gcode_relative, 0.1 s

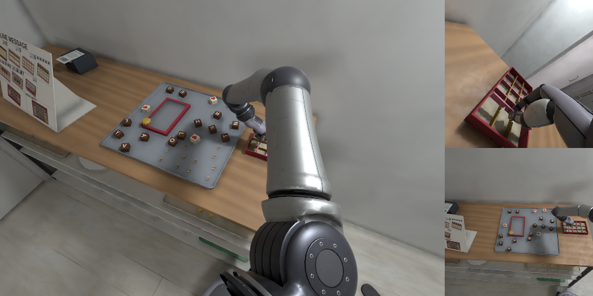R 352 -516 841, -10 -5 -99, -97 -23 11, 0, tips 12 34 104, 14 45 106, 5 37 55, -8 33 49. Base. Head -46 52. Camera 103 -57 1426, 43 -44 -78, -72 -70 0

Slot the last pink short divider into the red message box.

G91 G1 X0.2 Y0.3 Z-2.6 A0.7 B0.0 C0.0 S0.0
